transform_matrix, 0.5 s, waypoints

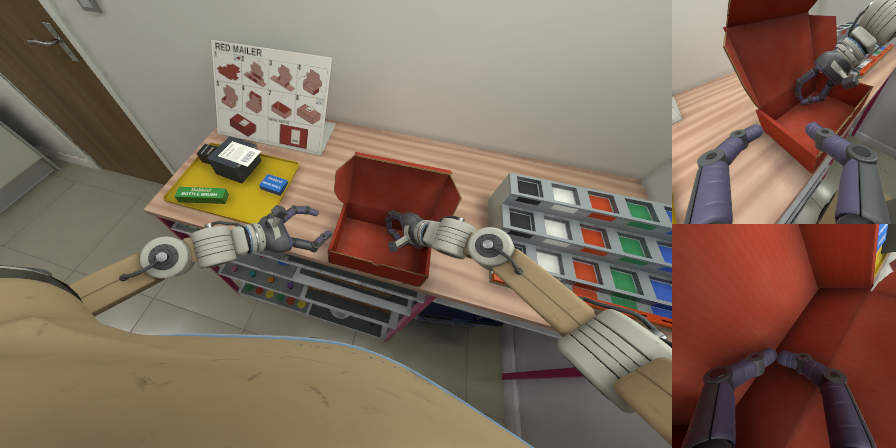R 497 -8 913, 46 51 -73, 49 54 69, 0, tips 0 -17 143, 0 0 138. L 383 156 1018, 68 -61 -40, -68 -73 -5, 50, tips 0 33 146, 0 -33 147. Base. Head 17 57. Camera 81 22 1531, 51 16 -84, 29 -96 0
right matrix: -0.743 0.487 0.459 0.497 0.669 0.541 0.510 -0.008 0.000 0.686 -0.728 0.913; gripper: 0.000; thumb: 0.000 -0.017 0.143; index: 0.000 0.000 0.138
left matrix: 0.267 -0.680 0.683 0.383 -0.306 -0.732 -0.609 0.156 0.914 -0.046 -0.403 1.018; gripper: 0.050; thumb: 0.000 0.033 0.146; index: 0.000 -0.033 0.147
base: 0.000 0.000 0.000
head: 0.299 0.999

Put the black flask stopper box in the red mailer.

right matrix: -0.705 0.535 0.466 0.488 0.708 0.482 0.517 -0.021 0.052 0.694 -0.718 0.948; gripper: 0.023; thumb: 0.000 -0.019 0.146; index: 0.000 0.020 0.147
left matrix: 0.308 -0.658 0.688 0.387 -0.358 -0.750 -0.557 0.175 0.882 -0.075 -0.466 1.022; thumb: 0.000 0.034 0.146
